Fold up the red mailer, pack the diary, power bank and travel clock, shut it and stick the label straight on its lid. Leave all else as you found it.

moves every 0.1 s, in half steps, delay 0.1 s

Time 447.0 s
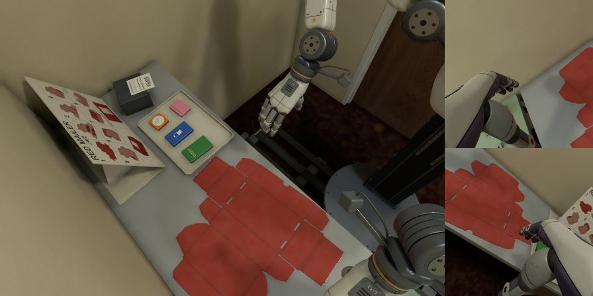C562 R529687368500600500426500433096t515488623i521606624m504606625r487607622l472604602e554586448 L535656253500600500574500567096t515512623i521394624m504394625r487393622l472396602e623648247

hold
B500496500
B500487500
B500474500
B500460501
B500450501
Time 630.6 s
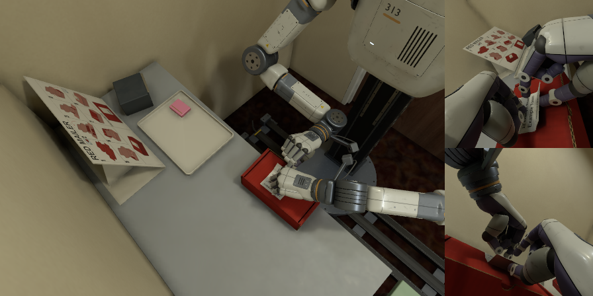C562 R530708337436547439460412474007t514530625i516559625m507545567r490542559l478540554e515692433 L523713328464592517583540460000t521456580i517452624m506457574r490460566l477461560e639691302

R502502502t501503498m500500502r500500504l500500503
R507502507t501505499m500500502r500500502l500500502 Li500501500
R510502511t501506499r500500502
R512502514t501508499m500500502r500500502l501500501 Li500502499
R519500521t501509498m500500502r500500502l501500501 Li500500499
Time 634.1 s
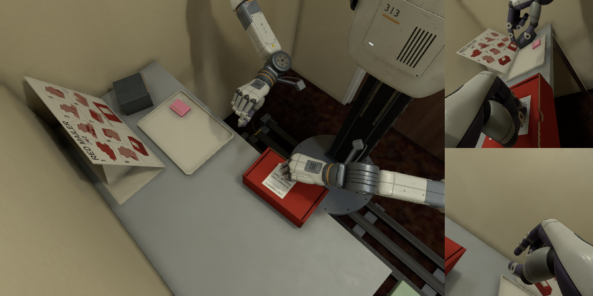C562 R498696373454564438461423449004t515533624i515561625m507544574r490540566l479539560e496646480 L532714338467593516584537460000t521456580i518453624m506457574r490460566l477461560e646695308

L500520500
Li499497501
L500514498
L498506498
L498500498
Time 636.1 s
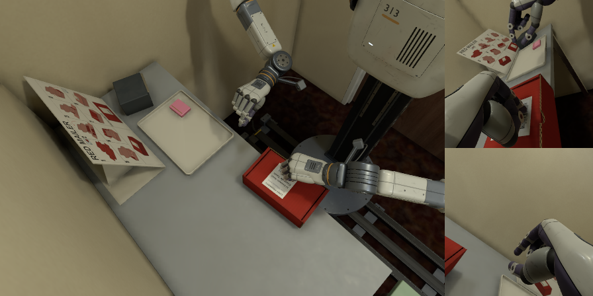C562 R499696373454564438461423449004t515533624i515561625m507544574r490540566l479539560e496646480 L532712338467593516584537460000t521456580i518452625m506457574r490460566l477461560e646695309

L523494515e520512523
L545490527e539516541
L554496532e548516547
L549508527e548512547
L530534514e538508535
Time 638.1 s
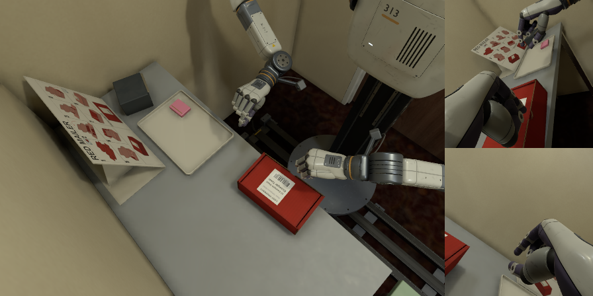C562 R499696373454564438461423449004t515533624i515561625m507544574r490540566l479539560e496646480 L543703336463592512587539471000t521456580i517453624m506457574r490460566l477461560e655700324

L575472438500478502500e554502562
L579482433500478502500e565490543
L577484433500480502500
L577484433500480502500
L571484436501480504500
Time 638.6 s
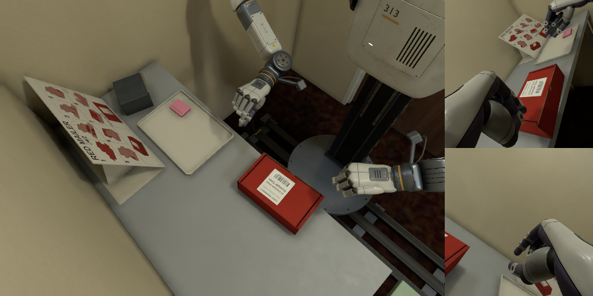C562 R499696373454564438461423449004t515533624i515561625m507544574r490540566l479539560e496646480 L563696319459591504591541490000t521456580i517453624m506457574r490460566l477461560e670700337

L543490461500486502500
L516498487
hold
hold
hold
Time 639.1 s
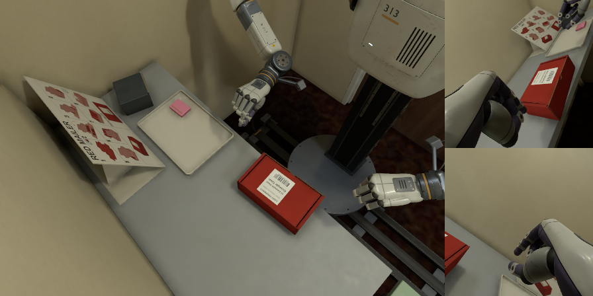C562 R499696373454564438461423449004t515533624i515561625m507544574r490540566l479539560e496646480 L571694312458591501591542497000t521456580i517453624m506457574r490460566l477461560e679695340

hold
hold
hold
hold
hold
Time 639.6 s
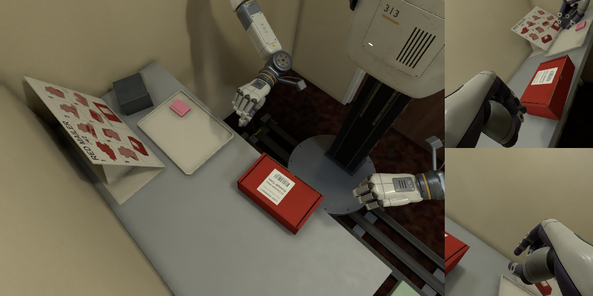C562 R499696373454564438461423449004t515533624i515561625m507544574r490540566l479539560e496646480 L571694312458591501591542497000t521456580i517453624m506457574r490460566l477461560e679695340

hold
hold
hold
hold
hold
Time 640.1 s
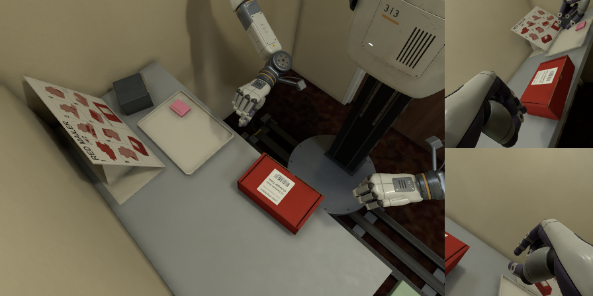C562 R499696373454564438461423449004t515533624i515561625m507544574r490540566l479539560e496646480 L571694312458591501591542497000t521456580i517453624m506457574r490460566l477461560e679695340

hold
hold
hold
hold
hold
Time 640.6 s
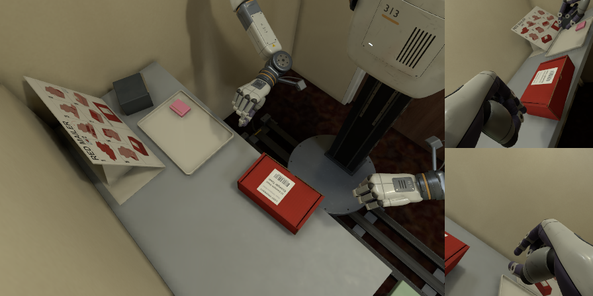C562 R499696373454564438461423449004t515533624i515561625m507544574r490540566l479539560e496646480 L571694312458591501591542497000t521456580i517453624m506457574r490460566l477461560e679695340

done
